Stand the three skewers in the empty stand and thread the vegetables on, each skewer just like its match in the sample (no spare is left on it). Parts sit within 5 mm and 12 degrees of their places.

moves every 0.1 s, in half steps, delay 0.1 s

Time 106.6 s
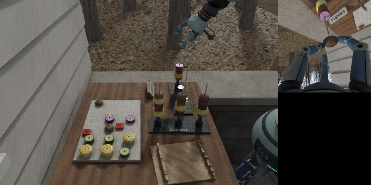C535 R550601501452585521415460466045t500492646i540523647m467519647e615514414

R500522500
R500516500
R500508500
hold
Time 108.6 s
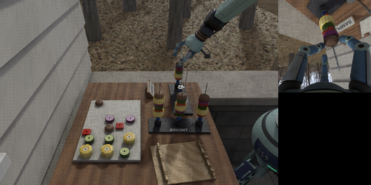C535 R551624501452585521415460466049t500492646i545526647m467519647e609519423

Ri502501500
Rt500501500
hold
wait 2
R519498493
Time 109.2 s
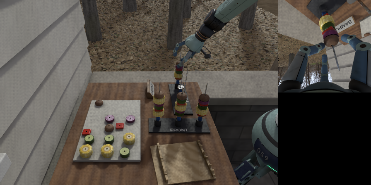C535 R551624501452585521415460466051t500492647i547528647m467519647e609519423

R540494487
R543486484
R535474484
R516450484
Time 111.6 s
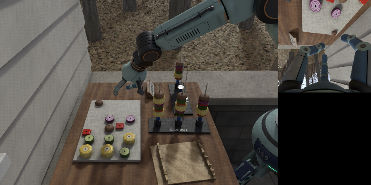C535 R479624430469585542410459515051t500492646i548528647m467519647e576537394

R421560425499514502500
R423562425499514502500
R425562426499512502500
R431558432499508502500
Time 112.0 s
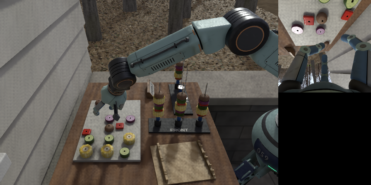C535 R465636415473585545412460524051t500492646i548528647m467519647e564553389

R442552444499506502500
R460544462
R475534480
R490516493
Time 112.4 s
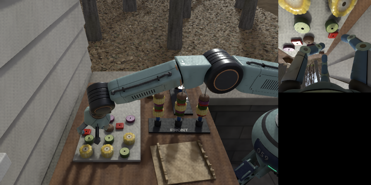C535 R453648403476585546413460529051t500492646i548528647m467519647e553578384

R496504499
hold
hold
hold
hold
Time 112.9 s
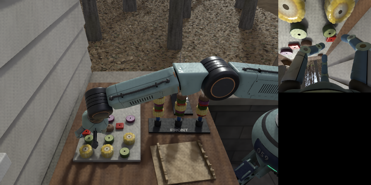C535 R451650402475585546413459529051t500492646i548528647m467519647e552581384

R500512500
R498526499
R498534499
R500534500
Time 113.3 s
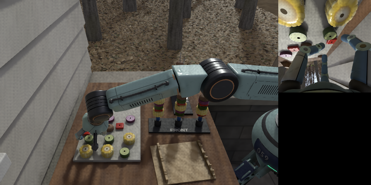C535 R451655402475585546413459529051t500492646i548528647m467519647e552584384

R500526500
R500520500
hold
hold
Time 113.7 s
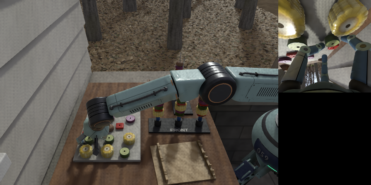C535 R451659402475585546413459529051t500492646i548528647m467519647e551586383

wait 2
Ri494496500
hold
Ri494496500
Ri494496500
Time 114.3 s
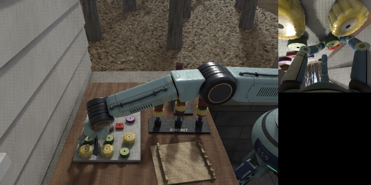C535 R451659402475585546413459529048t500492646i544525647m467519647e551586384

Ri494497500
Ri494497499
Ri494497499
Ri494496499
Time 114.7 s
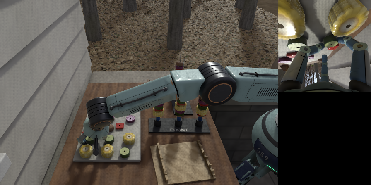C535 R451659402475585546413459529044t500492647i539523647m467519647e551586384

hold
Ri495496499
hold
hold
R500478500
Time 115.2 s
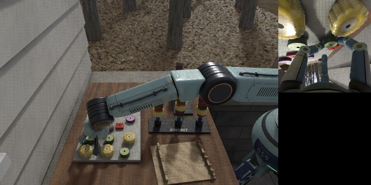C535 R451659402475585546413459529044t500491647i537522647m467519647e551586384

R504452501502498501500
R513434512502494501500
R525424527500490500500
R543420549500486500500
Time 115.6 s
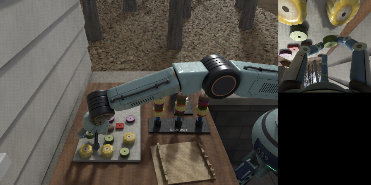C535 R452650403474585546413458526044t500491647i537522647m467519647e553577384

R559418565500484500500
R569422574501480498500
R572428577501478498500
R576436578501478498500
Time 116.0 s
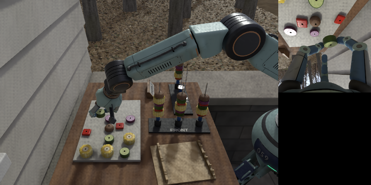C535 R465631418467585542410458513044t500491647i537522646m467519647e570543392

R580440578501478498500
R585444577501476498500
R588448574501474498500
R592452573501474496500
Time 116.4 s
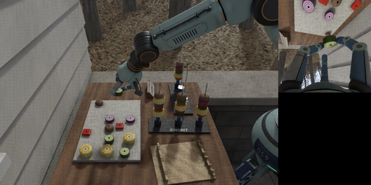C535 R480620432461584536409458499044t500491647i537522646m467519647e583530397

R593456571501474496500
R594460567501476498500
R595464565501476498500
R596468562501476498500
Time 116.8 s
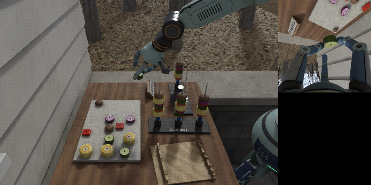C535 R501610448455585528411459481044t500491647i537522646m467519647e602518400

R596470562501476498500
R598472560501476496500
R600474561501478496500
R602476563501480498500
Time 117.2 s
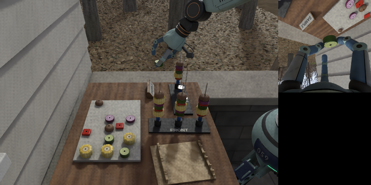C535 R525602463451585519416459464044t500491647i537522646m467519647e617512399

R600478561501480498500
R584484552501484498500
R565492541501490498500
R540504525501494498500
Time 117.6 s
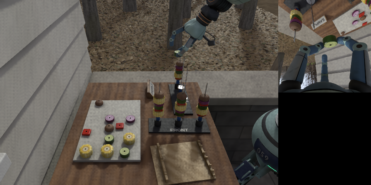C535 R543598474449585513421459455044t500491647i537522646m467519647e621511399

R521512513501496498500
R509510505
hold
hold
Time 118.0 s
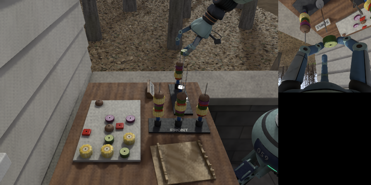C535 R549599478449585512422460452044t500491647i537522646m467519647e621511400

hold
R499510502
R501518503
R502524501
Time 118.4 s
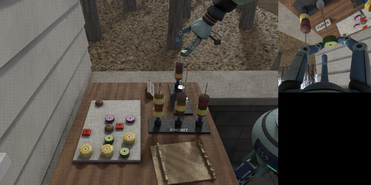C535 R549601478449585512422460452044t500491647i537522646m467519647e620511401

R500524500
R500520500
R500516500
hold
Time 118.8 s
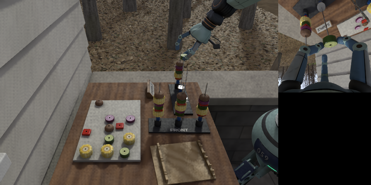C535 R549605478449585512422460452044t500491647i537522646m467519647e619512403

hold
hold
R500516500
R500536500
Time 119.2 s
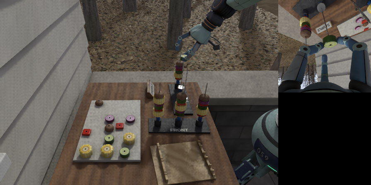C535 R549606478449585512422460452044t500491647i537522646m467519647e619512403

R500556500
R500568500
R500570500
R500570500
